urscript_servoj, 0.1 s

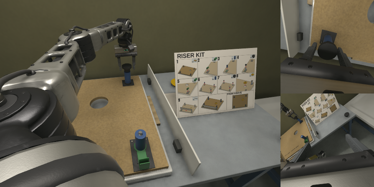R joints 92 108 -51 134 -45 66 0, 296 -258 1137, 52 62 -58, 63 -74 -22, 110. L joints 91 63 -88 39 -91 91 -143, 461 614 906, 2 0 -100, -87 49 -2, 63. Torso joints 348. Base. Head 50 38. Camera 96 66 1234, 51 60 -62, 77 -64 0
servoj([1.6017, 1.8885, -0.8853, 2.3371, -0.7810, 1.1540, 0.0014]) # right
rq_move(0) # right
servoj([1.5857, 1.1037, -1.5330, 0.6857, -1.5969, 1.5919, -2.5017]) # left
rq_move(109) # left
set_torso([0.348])
set_base([0.000, 0.000, 0.0000])
set_head([0.8722, 0.6637])

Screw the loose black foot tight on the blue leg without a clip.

servoj([1.5784, 1.1104, -1.5217, 0.7012, -1.6067, 1.5875, -2.0239]) # left
set_base([0.000, 0.000, -0.0003])
